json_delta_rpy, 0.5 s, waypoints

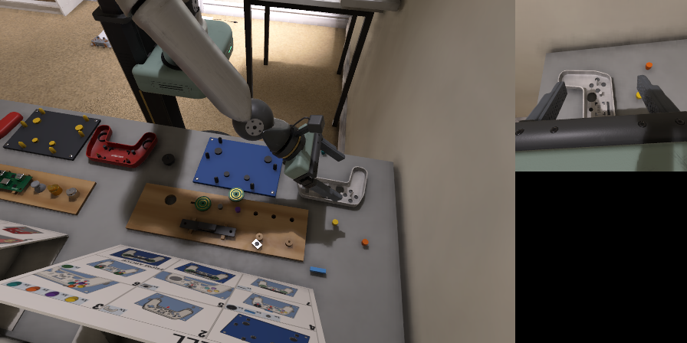R 513 -380 96, 82 -1 -58, -2 -100 0, 94. Base. Camera 415 -742 615, -11 54 -83, 98 20 0

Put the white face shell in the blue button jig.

{"arm": {"position": {"x": -2.8, "y": 11.1, "z": -72.7}, "grip": 0.64}}
